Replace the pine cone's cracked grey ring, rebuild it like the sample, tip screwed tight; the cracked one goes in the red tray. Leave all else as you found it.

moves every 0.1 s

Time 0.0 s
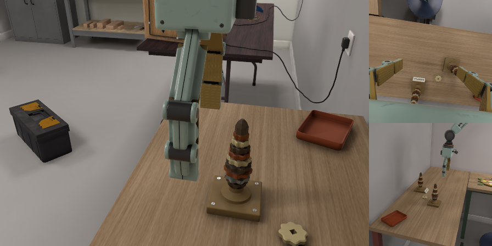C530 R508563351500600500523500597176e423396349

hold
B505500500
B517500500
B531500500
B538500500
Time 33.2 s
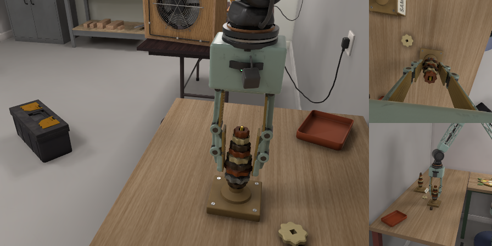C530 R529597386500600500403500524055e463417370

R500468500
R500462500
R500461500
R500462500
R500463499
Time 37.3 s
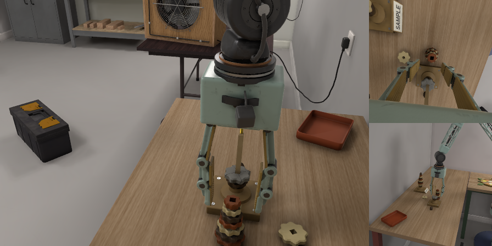C530 R526605371501600500403501523078e467419361

R510492539
R508497535
R506499527501500500479
R504500517
R502501510
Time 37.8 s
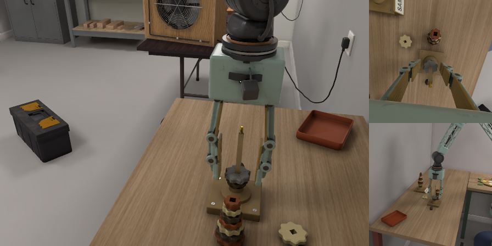C530 R529603386500600499403500523062e466420371

R501501504
hold
hold
R500499500500500500490
hold
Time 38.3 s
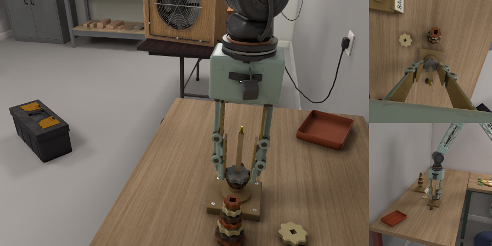C530 R529603387500600500403500523049e466420371

R500500500
hold
hold
hold
R500493500
R500485500
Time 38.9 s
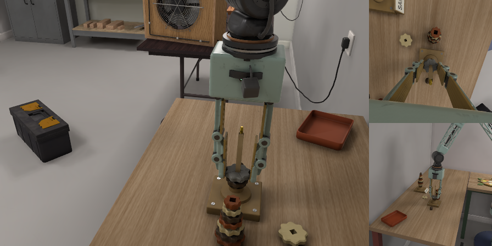C530 R529601387500600500403500523049e466420371

R500472500
R500463500
R500455500
R501455500
R500456500
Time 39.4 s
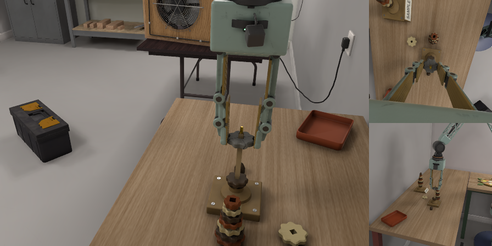C530 R529580387501600500403501523049e454409368

R501459501
R506469506
R514482513500501501500
R524494523500503501500
R532501531500504501500
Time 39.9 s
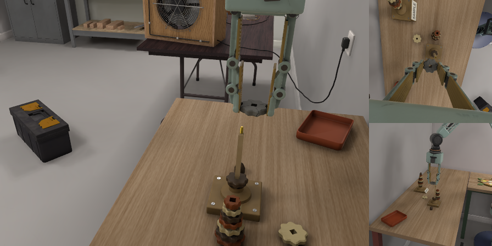C530 R535568392500600500403500526049e449406369

R537509536500504500500
R539514537500504499500
R538519536501505499500
R537522536501505499500
R537523535501504498500
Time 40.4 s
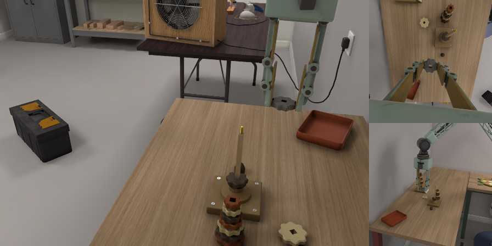C530 R557576413498600499406498534049e466422381

R537523536501504498500
R537523535501504498500
R537524535501504498500
R537524536502505497500
R537524536502505497500
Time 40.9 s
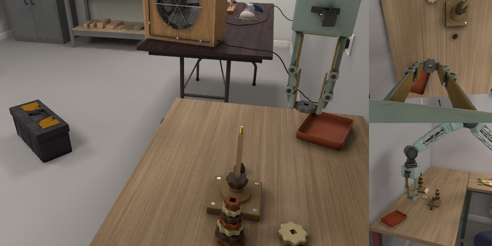C530 R577588431498600499409499542049e481445393

R537524535501504497500
R537524535501504498500
R536523535501504498500
R536524533501504497500
R530525528502504497500
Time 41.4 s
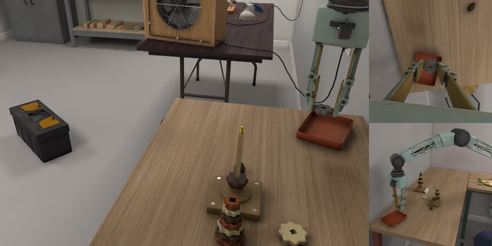C530 R596600449498600498413499549049e494476404

R523526522502503497500
R514523513
R506520506
R502511501
hold
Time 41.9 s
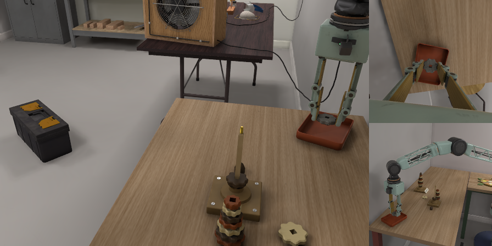C530 R601609454500600500414500551049e498491408

hold
hold
R503504503
R506509506
R505518505
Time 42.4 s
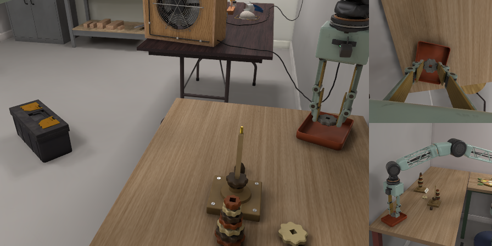C530 R602611455500600500414500551049e498494408

R502522502
R501518500
R501511500
R500505500
hold
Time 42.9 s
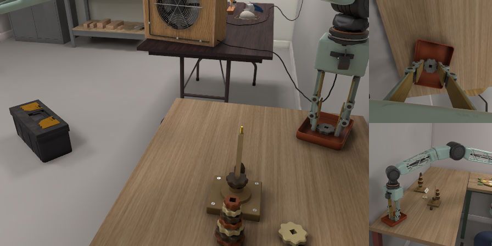C530 R603618456500600500414500551049e500499409

hold
hold
R500501500500500500509
hold
hold
hold
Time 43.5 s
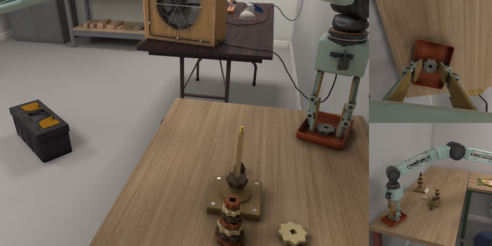C530 R603618456500600500414500551058e499499409

hold
hold
R500493500
R500486500
R499476498
R497474495500499500512
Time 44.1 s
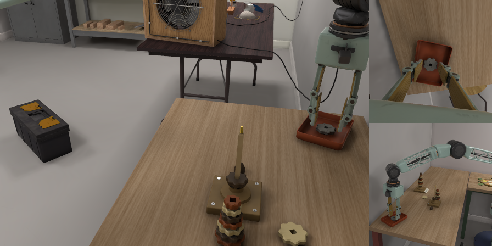C530 R603613455500600500414500551058e499495408

R492479485500496500500
R487489475500494501500
R481496463500491501500
R477498456500489501500
R475498452500488501500
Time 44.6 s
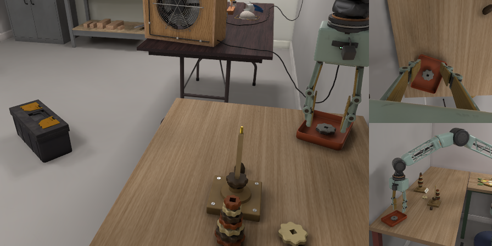C530 R594607440501600501408501539070e494473399

R476499453499488501500
R475499452499488501500
R475499452499488502500
R475499451499488502500
R476500452499488502500
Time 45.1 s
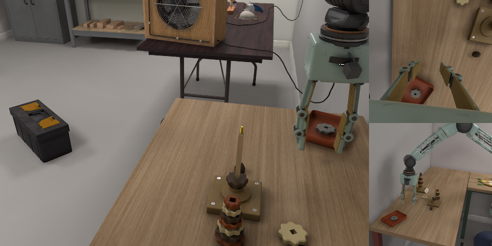C530 R581607414501600501401501516070e489452385

R475499452498488501500
R476499453498488501500
R475499452499488502500
R476500451499488502500
R476500452499488502500
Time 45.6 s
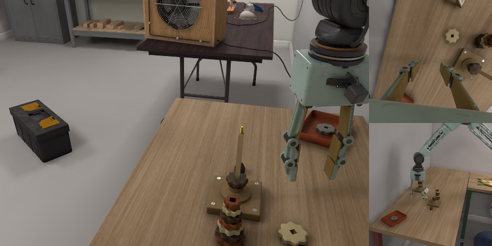C530 R567607388502600501400502493070e483439370

R476499453498488502500
R476500453498488501500
R478501457499489501500
R482505465499492502500
R488510476498494502500
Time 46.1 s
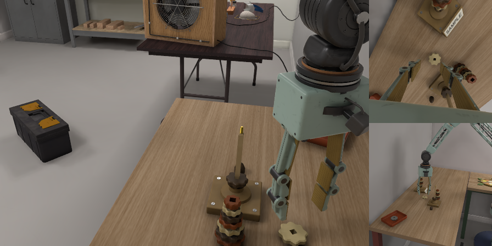C530 R555607365501600502404502473070e479431356

R494515488
R499515495499499501500
R500510499
hold
R500499501
